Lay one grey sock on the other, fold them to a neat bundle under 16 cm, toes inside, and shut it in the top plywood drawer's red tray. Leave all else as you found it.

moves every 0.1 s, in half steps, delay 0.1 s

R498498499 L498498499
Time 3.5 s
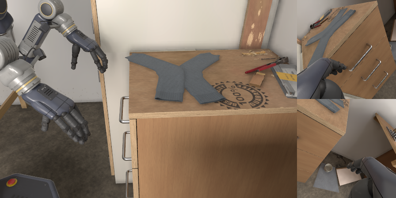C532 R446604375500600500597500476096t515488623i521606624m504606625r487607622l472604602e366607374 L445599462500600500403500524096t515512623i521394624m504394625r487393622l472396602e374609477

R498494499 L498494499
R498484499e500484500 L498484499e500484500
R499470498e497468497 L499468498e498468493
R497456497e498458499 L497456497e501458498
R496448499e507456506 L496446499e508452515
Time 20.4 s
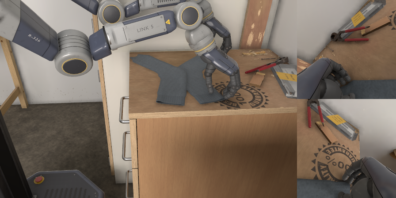C532 R551593404497600500598503479026t515527624i521567625m504567625r488568622l472570609e452560398 L567593477497600501402496521026t515474624i521433625m504433625r487432622l472430609e468551472

R498506499 L497506498
Rm500501501
R498504499
Rt501500500m500501501
Rt501504500i500496500m500497501r500495500l500496500 Lt501496500i501503500m500503500r500505500l500505500
Rt500505500i500495500m500496500r500494500l500495500 L498504499m500504500
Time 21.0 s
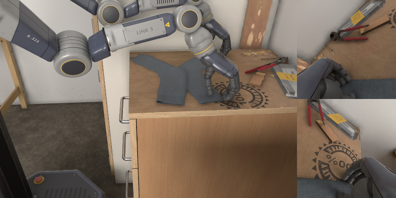C532 R551594404498600500598502479026t515526624i521567625m504566625r488568622l472570609e451561397 L567594477497600501402497521026t514474624i521433625m504433625r487432622l472430609e468552472

Rm500495500r500494500l500495500 Lt500496500i500504500m500504500r500506500l500506500
Rt500505500i500495500m500495500r500494500l500494500 Lt500496500i500504500m500504500r500506500l500506500
Ri500495500r500494500l500494500 Lt500496500i500504500m500504500r500506500l500506500
Rt500505500i500495500m500496500r500494500l501494500 L498506499500502500500t500495500i500504500m500504500r500506500l501506500
Rt500505500i500495500m500496500r500494500l501494500 Lt500495500i500504500m500504500r500506500l501506500
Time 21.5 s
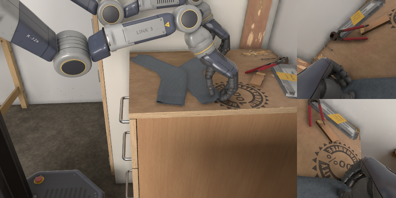C532 R551594405498600500598502479014t515531625i521560625m504559625r487559622l472562609e451561397 L567594477497600501402497521017t515471624i521438625m504438625r487441622l472439609e468552472

Rt500506500i500495500m500496500r500494500l500494500 Lt500494500i500504500m500504500r500506500l500506500
R499504497500502500500t500506500i500495500m500496501r500494499l500494500 Lt500494500i500504500m500504500r500506500l500506500
Rt500507500i500494500m500496501r500494499l500494500 Lt500493499i500504500m500505500r500506499l500506500
Rt500507499i500494499m500495500l500495500 Lt500493499i500505500m500505500
Rt500508499i500493498m500494499 Lt500493499i500505500m500505500
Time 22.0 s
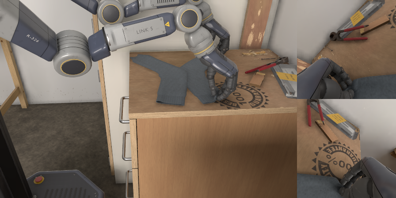C532 R551594404498600501598502478001t515537625i521553626m504553626r487549621l472553610e452560397 L567594477497600501402497521006t515466625i521444625m504445625r487450622l472448610e468551472

Rt501505499i499496499m500496500 L497504498t500494500i500505500m500505500
R498500499t502519493i498490496m500496497 L497500498t500499500i500506499m500505500
R498494499t504533485i497482492m501492495 L497492498t500497499i500504499m500501499l500501500
R498478499t506543476i497476488m501489493 L497476498t502481493i499510496m500506497
R498458499500498500500t506541477 L497458498500498500500t504466485i498516492m501509495
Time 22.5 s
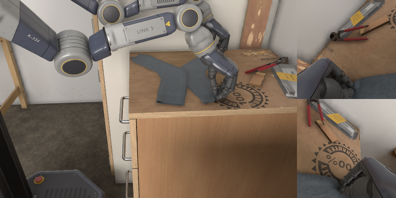C532 R552593405497600500598503478000t515540625i521551626m504551625r487547621l472549610e452560398 L567593477497600501402497521000t514464625i522450626m504450626r487452621l472451610e468552472

R497442501499496497500 L493442500499496497500t506458478i497522489m501512494
R499432502500494496500 L488432500499496494500t507461478
R501428503500492493500 L484428499498494492500
R503432502498492492500 L483430501499492490500
R503446502498494492500 L485446502500492493500
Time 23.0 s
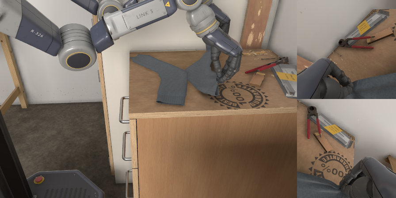C532 R552578405501600500598499483000t514543624i522550626m502551625r487547621l472549610e454557400 L565578477501600500402501518000t514458624i521451625m507449626r487453621l472451610e468552471

R502464501499496494500 L488466500499496497500
R500482500 L494482499499498497500
R498494499
L498498499500500500500
hold
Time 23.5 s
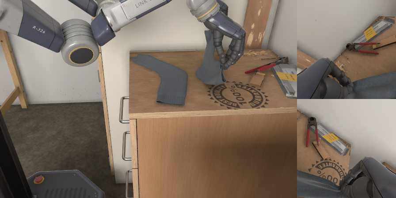C532 R553569406505600499599495486000t514543624i522550626m502551625r487547621l472549610e455554401 L563569477505600499401505514000t514458624i521451625m507449626r487453621l472451610e467553471

L497498498
hold
hold
hold
R499488502500496496500 L488486500499496497500
R499472506501490491500 L475472503500490493500
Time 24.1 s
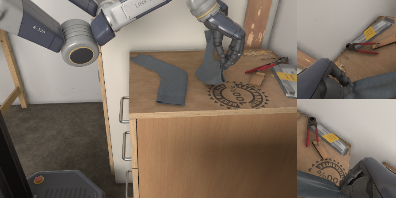C532 R553569406505600499599495487000t514543624i522550626m502551625r487547621l472549610e455554401 L563569477505600499401505513000t514458624i521451625m507449626r487453621l472451610e467553471

R499452513501482487500e499494509 L455454508501482487500
R499440516499476483500e499492509 L439442512501476484500
R499446521500472481500t507537478 L429446512500472481500
R498460522503470480500 L425460515500470481500
R495486520503472480500 L424486512502472482500
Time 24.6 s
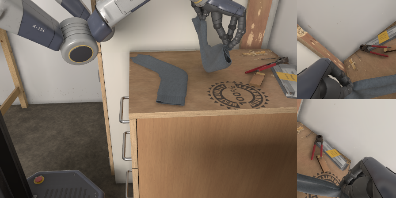C532 R554556411519598502598480508000t513544624i522549625m502551625r487547621l472549610e454554402 L549556480520598502402520493000t514458624i521451625m507449626r487453621l472451610e459563469

R488512516503476483500 L426510509502474485500
R472532507504482486500 L431532502503482488500
R454544495503490488500 L431546493503490488500
R437550484503496488500 L427548485503496488500
R425550480504500486500 L422548482503498488500
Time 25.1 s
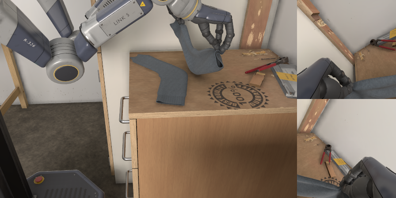C532 R547563413533594508591466523000t513544624i522549625m502551625r487547621l472549610e445565397 L530563481533594508409534477000t514457624i521451625m507449626r487453621l472451610e438578465

R420550477504500486500 L418550480504500486500
R419552476504500486500 L419552478506500487500
R423556476503500488500 L423556481505500489500
R429560478505500489500 L428560484503500488500
R435560479504500490500 L433560487502500489500
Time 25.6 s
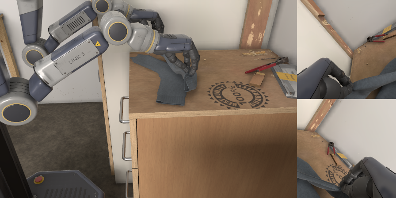C532 R526577407545588511586453522000t513544624i522549625m502551625r487547621l472549610e419583378 L509577476545589512414546478000t514457624i521451625m507449626r487453621l472451610e401585464

R440556479502500492500 L437556487502500492500
R447546484501500494500 L445546490501500494500
R455534486 L454534491
R467522489 L468522492501500498500
R478512494500500500500 L479512496
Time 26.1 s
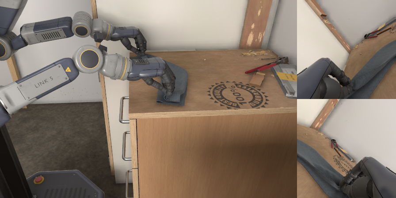C532 R512590403550585513583448521000t513544624i522549625m502551625r487547621l472549610e403585351 L494590473550585513417552479000t514457624i521451625m507449626r487453621l472451610e371577464

L489504498
L496500500
R498500499
hold
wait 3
L499500502
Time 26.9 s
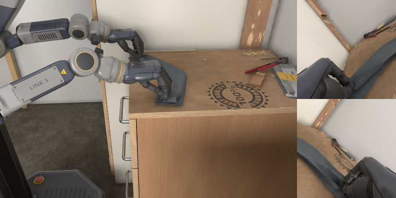C532 R510591402550585513583448521000t513544624i522549625m502551625r487547621l472549610e401584347 L492591473550585513417552479000t514457624i521451625m507449626r487453621l472451610e367575463

hold
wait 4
R497498501t507534481i497481491m503490495r500501501l500501500 L498498499t506466481i498518491m498512494r500499501l500499500
R496496500t505517491i499495497m502500498r499509502l499508501 L496496500t503482491i499505497m497502497r499491502l498491501
R492494498t502491499i501513500m501514500r499517501l499519501 L491492499t501508499i500485501m496487499r499479502l498478501
R488490497t502478501i500523501m500519500r500525501l500521500 L486490496t500522501i500479500m496478501r500479500l501479500
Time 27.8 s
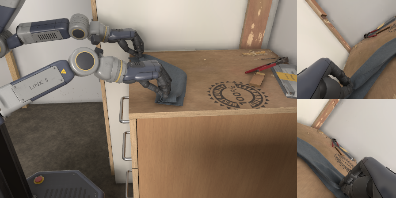C532 R510591402550585513583448521000t513544624i522549625m504553626r487549622l472551610e401584347 L492591473550585513417552479000t514457624i521451625m508449626r487450622l472449610e367575464

R480484495t503474502i499523499m500518500r501518500l501514499 L480486495t500527502i500481501m498481500r501487499l501486499
R474480493t501482501i498515499m500510500r501509499l501507499 L474480493t500517501i500487499r501492498l502493499
R477468495t500494500i499504499m500503500l501505499 L478468494t500505500i500495500m500498499l501496499
R488460497 L488460497r500497500
R497464501 L497464501t500499500
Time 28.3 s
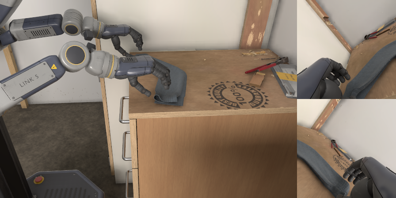C532 R505586401551585513583448521038t516520624i521573625m504573625r487572622l472573609e399583343 L487586472551585513418552479037t515480624i521428625m504427625r487428621l472427610e363572463

R503472502 L503472502l500499500
R502484501 L503484499
L500494500
hold
hold
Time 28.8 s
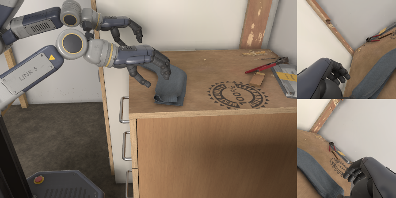C532 R505580401550585513583448521037t515521624i521572625m504573626r487572622l472575609e401584346 L487580472550585513417552479036t515479624i521428626m504428625r487427622l473425609e365574464

R500498507497494505500t500496500i500504501m500504500r500505500l500504500 L500504496497494505500t500497500i500503500m500503500r500503500l500503500
R500498519492486514500t500488500i500512501m500512500r500513500l500512500 L500510493495490511500t501493499i500504499m500502499
R498498534487476525500t500485500i500515500m500515500r500514500l500515500 L487516490497494512500t500497500i500502500m500502500e510506506
R495496546482468533500r500511500 L469524486496502510500t500493499i500504499m500502500
R491494556480464537500e569490639 L444530480500518500500t500502500i500499500m500499500
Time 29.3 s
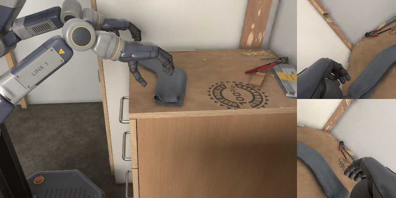C532 R504580406536593512585462536062t515509625i521585626m504585626r487585622l472589609e406585356 L485583470543589513415545474029t515474624i521431625m504430625r487430622l473428609e368575465

R490494558479460538500 L427532474501532491500i500499500m500501500
R488496561481456535500 L429542470502538489500
R490496562482452529500 L443558467502538492500m500501500
R490498566486448519500 L462570462501534498500
R487500570492444509500 L479574461501528503500
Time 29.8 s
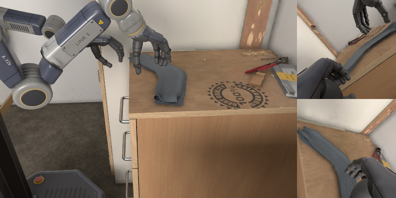C532 R501579423502600501568498573068t515505624i521588625m504588626r487589622l472591609e425578388 L469596462550587500413550501030t515476624i521430625m504431625r487430622l473428609e345554472

R484502572495440504500 L489560468500520504500
R483502574497438501500 L493538477500512504500
R483500574498438499500e528470531 L496518488499506502500
R481502573498440499500
R480502575499440502500
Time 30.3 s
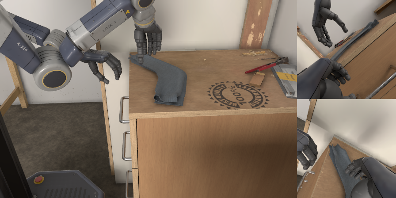C532 R497580444500600496516504599068t515505624i521588625m504588626r487589622l472591609e436570397 L467608455547588493413548513030t515476624i521430625m504431625r487430622l473428609e347555480

R483504574499438502500
R482510578498438499500
R481516580497440498500
R480520582497444498500
R481524577497448498500
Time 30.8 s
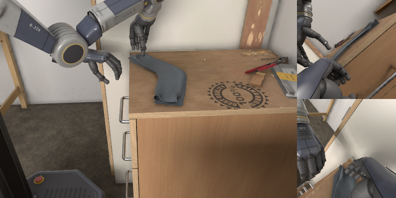C532 R492583466503600493458507590068t515505624i521588625m504588626r487589622l472591609e446558406 L467608456547588493413548513030t515476624i521430625m504431625r487430622l473428609e347555481

R484520561498458496500
R489514540499472497500
R493508519501486498500
hold
hold
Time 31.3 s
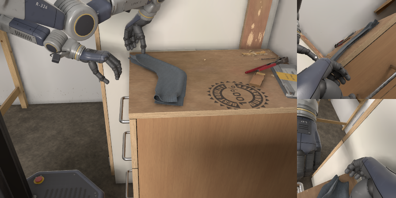C532 R489587479507599492434510574068t515505624i521588625m504588626r487589622l472591609e453542413 L467608456547588493413548513030t515476624i521430625m504431625r487430622l473428609e347555481

R498498499500500500500
hold
R498502499t500506500i500494500m500495500r500496500l500494501
R499512497
R498520496i500494500m500495500r500496500l500495500
